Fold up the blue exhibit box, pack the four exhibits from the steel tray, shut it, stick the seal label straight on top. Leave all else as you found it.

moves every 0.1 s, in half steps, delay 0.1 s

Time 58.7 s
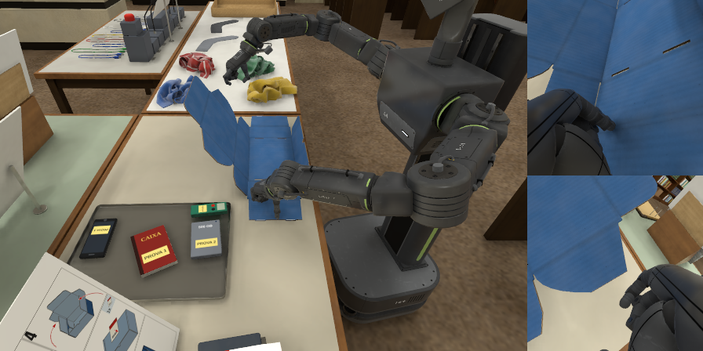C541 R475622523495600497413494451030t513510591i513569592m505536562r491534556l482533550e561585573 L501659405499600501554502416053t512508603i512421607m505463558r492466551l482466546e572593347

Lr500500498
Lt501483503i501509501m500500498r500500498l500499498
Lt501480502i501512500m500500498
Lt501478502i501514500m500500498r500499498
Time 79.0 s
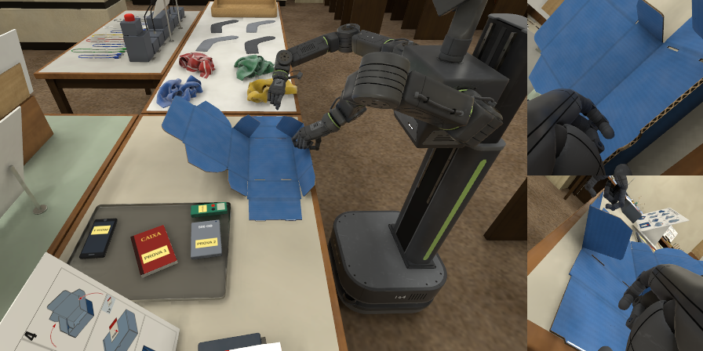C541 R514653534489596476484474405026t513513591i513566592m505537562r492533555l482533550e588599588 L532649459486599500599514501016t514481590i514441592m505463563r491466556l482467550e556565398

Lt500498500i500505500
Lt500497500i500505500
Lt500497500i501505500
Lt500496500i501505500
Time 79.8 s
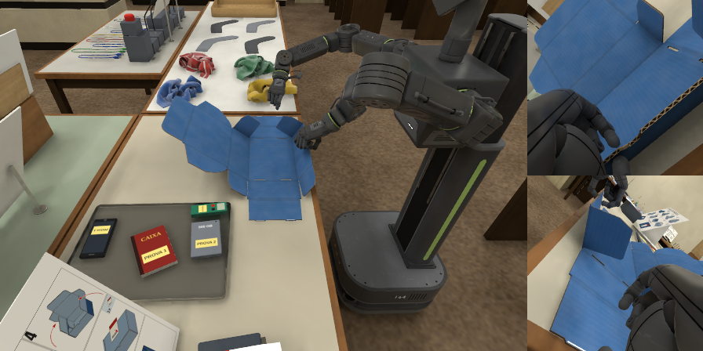C541 R514653534489596476484474405026t513513591i513566592m505537562r492533555l482533550e588599588 L532649459486599500599514501003t514474590i515453592m505463562r491466556l482467550e556565398

Lt500497500
Lt500496500
Lt500499500i500502499
Lt501494497i502506496m500500498r500500498l501500499
L503500497t501490494i502511492m500500497l501500498
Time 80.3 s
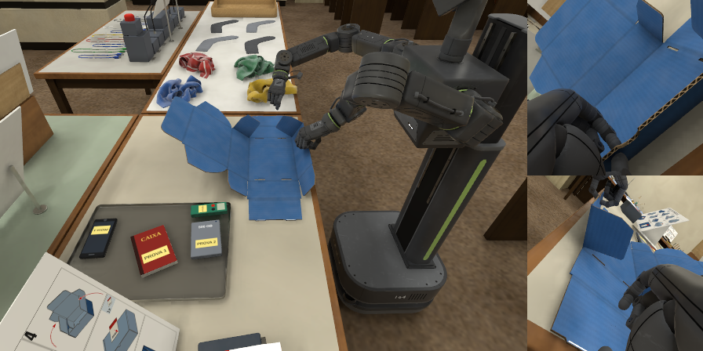C541 R514653534489596476484474405026t513513591i513566592m505537562r492533555l482533550e588599588 L532649459485599500599515501000t514472591i516456593m505463562r491466556l482467550e556565398

Lt502487492i503513490r500500497
Li501512491m500500497l501500498
Lt502487493i502513491m500500497r500500498l501500498
Lr500500498
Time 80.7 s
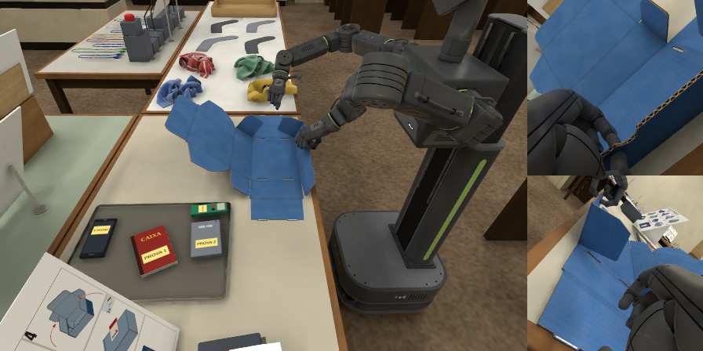C541 R514653534489596476484474405026t513513591i513566592m505537562r492533555l482533550e588599588 L532649459485599500599515501000t515470590i516457591m505463559r491466553l483467548e556565398

Lm500500497r500500498l500500498
Lr500500498l500500498
hold
Lm500500498r500500498l500500498
R501500499 L499498499499500496500
R500508497 L484486498499498484500
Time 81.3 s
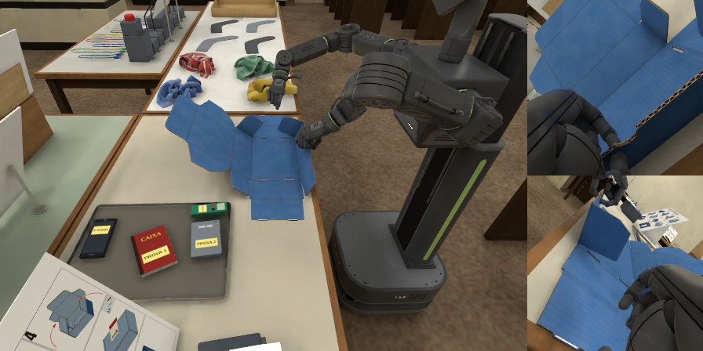C541 R514653534489596476484474405026t513513591i513566592m505537562r492533555l482533550e588599588 L532649459486599500599514501000t515470590i516457591m505463554r492466549l482467544e556564398

R499518499 L470474498499498473500m500499498r500499498l500499499
R499524499 L459462498501500463500
R499526499 L455456499501500458500
R499526499500502500500 L452454499501500455500
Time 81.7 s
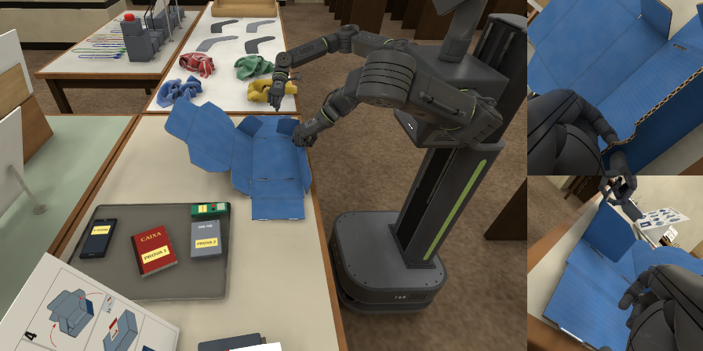C541 R513656534489596476484474405026t513513591i513566592m505537562r492533555l482533550e587600587 L528646459500600499600500502000t515470590i516458592m505462553r492465548l482466543e559562394

R497526497 L455456502501500458500e503494494
R497518486 L469470502502500470500e500498500
R499508473 L484482501
R502502459t500500499
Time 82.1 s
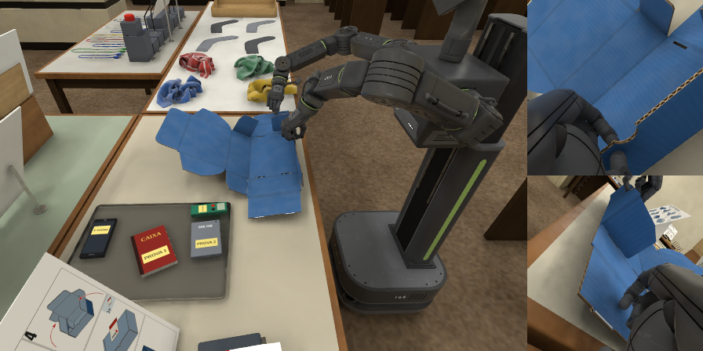C541 R513659533489596476483474405026t513513591i513566591m505537562r492533555l482533550e586601587 L522640459521598499598479502000t515470590i516458592m505462552r492465548l482466543e559561394

R502500453
R502500453
R502500459t501500500
hold
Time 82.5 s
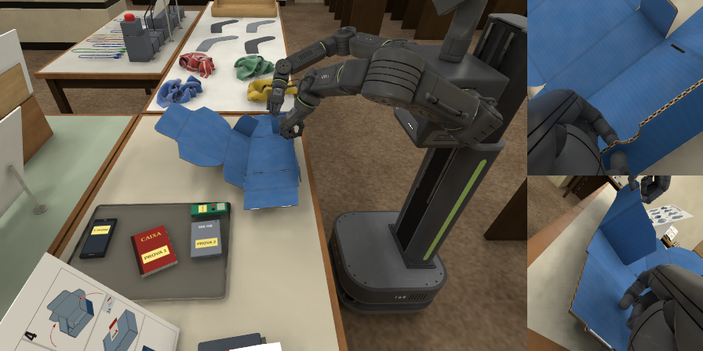C541 R513660526489596476483474405026t513513591i513566591m505537562r492533555l482533550e584602586 L522639459522597500597478502000t515470590i516458592m505462552r492465548l482466543e560561393

hold
hold
R502498496t500501500
hold
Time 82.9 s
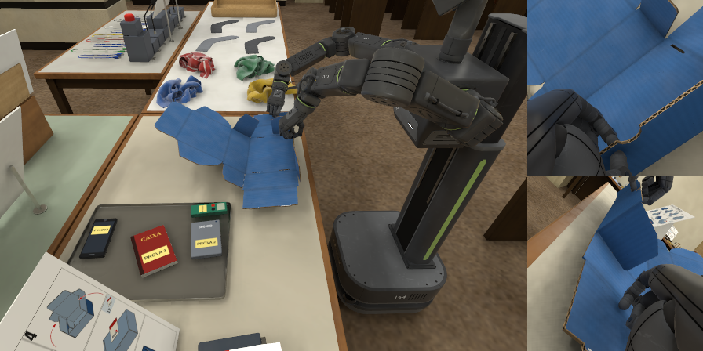C541 R513660524489596476483474405027t514512591i513566591m505537562r492533555l482533550e584602585 L522639459522598500597478502000t515470590i516458592m505462552r492465548l482466543e560561393

Rt500502499
L507510499500500506500
R501494499 L516524499500500517500
R501492499 L524538499499500528500
R501490499 L530546499501500535500
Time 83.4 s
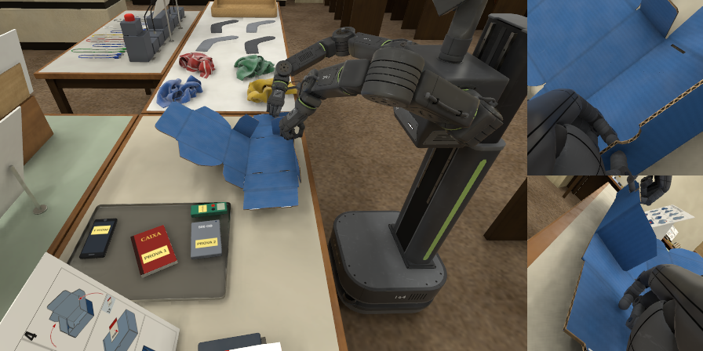C541 R513659524489596476484474405026t513513590i513566592m505537562r492533555l482533550e584602585 L523642459515599499599485502000t515470590i516458592m505462552r492465548l482466543e559561394

R496480498 L528544501502500531500
R487466498 L521538502502502526500
R483446491t501501500e486474494 L513528502
R488428481 L507520502e493508513
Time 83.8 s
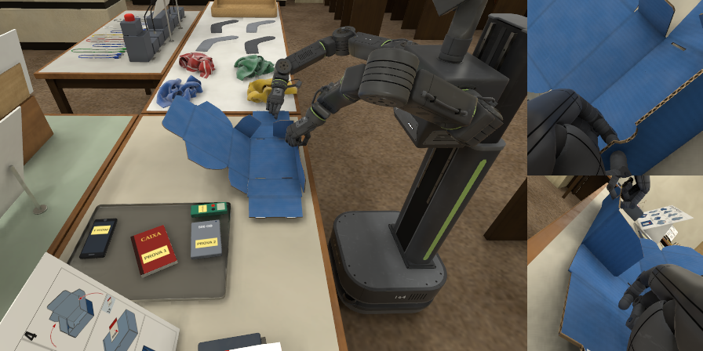C541 R511656524489596476484474405026t513513590i513566592m505537562r492533555l482533550e583600585 L526648459501600500600499501000t515470590i516458592m505462552r492465548l482466543e558563396

R495416469 L504512499500500503500
R498414460
R500418450
R499422441t499501499 Lt502487494i502511493r500499499l500499500
